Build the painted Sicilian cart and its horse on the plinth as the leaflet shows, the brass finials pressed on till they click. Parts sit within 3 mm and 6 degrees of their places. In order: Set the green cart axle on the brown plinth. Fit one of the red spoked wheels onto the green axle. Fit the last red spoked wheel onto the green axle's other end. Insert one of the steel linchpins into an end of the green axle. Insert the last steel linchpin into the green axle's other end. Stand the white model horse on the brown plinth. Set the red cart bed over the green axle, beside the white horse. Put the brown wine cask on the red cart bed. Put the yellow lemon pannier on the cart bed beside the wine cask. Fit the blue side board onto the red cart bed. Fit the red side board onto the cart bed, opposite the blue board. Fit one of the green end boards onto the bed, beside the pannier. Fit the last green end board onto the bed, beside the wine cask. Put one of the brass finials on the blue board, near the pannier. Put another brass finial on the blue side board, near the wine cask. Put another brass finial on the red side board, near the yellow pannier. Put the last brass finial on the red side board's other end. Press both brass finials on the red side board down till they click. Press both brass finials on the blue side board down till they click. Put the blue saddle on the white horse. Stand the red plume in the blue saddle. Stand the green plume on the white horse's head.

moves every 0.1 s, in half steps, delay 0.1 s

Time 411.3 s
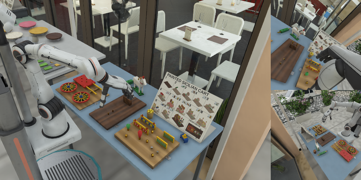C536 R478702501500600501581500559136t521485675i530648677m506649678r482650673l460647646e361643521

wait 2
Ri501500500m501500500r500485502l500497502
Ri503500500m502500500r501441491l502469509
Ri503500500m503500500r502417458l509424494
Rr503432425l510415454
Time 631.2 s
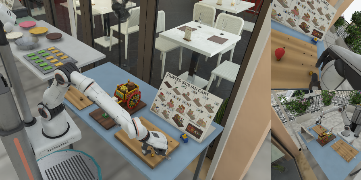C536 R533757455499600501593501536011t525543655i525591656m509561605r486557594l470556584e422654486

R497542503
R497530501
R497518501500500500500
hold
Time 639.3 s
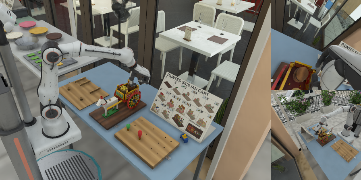C536 R511727573491599496586510550012t524542654i525591657m509562604r486557593l470555584e396642517

R492450493503488497500t497487506i497513506
R483464483506484496500t495486514i497516516
R473482476506480494500t498485519i499511518
R465492473506480494500t502487514i500506511
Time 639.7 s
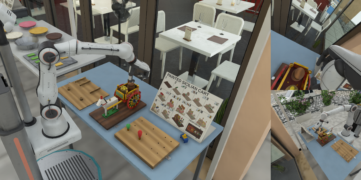C536 R510718571494600497582507557033t521529662i522606665m509562605r486557594l470556585e392641515

R468494472505480493500t501493507i500506505
R474500476504482495500t500497502
R482506485503488497500t502499500
R490506492502494501500t502499500
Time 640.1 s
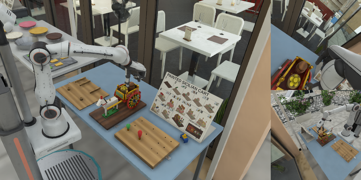C536 R504717566500600500573500569050t521517677i521616678m509562605r486557594l470556585e384640512

Rt499499500
hold
hold
hold
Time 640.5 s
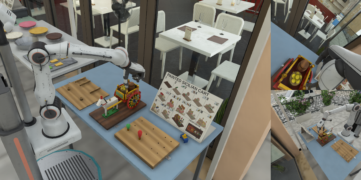C536 R502717565500600501571499571052t522516677i521617678m509562605r486557594l470556585e383640512

hold
R499500497
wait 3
R499506497
R499514497
R499520497
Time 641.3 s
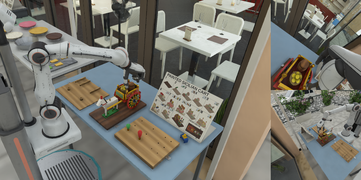C536 R502718565500600501571499571052t521516677i521617678m509562605r486557594l470556585e383640512

R499522497
R499518497
R499512497
R499516497t500501500
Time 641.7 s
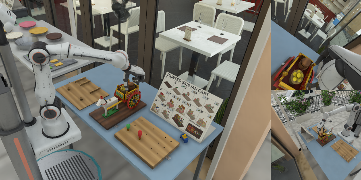C536 R502722565500600501571499571052t521515677i521617678m509562605r486557594l470556585e384640512

R499522496
R499528496
R497536497
R496544499i500499501
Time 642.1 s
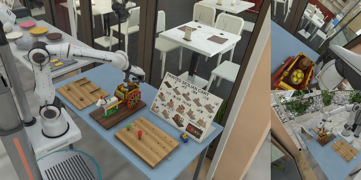C536 R503722564501600502571499571052t520515676i521617678m509562605r486557594l470556585e384640512

R494548498t502502500
R494554498t502503501i501498501
R496558499t503502501
R496558499i501497501
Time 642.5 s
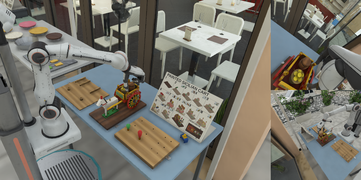C536 R503723564501600502571498570053t520516676i521618678m509562605r486557594l470556585e384640512

hold
Rt503503502i501496501
Rt504503502
R496550501
R496540501i501496500
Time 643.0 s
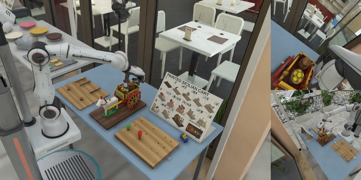C536 R503723564501600501571498570053t520516676i521618678m509562605r486557594l470556585e384640512

R497528503t504503501
R497512503i502495500
R497498503t504503500
R497484503
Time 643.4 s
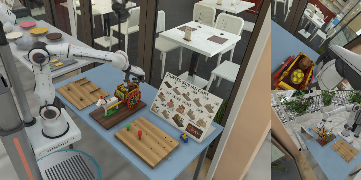C536 R503722564500600501571499571052t522516677i522617678m509562605r486557594l470556585e384640512

R497474503
R499470502t498499500i499501500
R500482500i499503500
Rt497498500i499503500
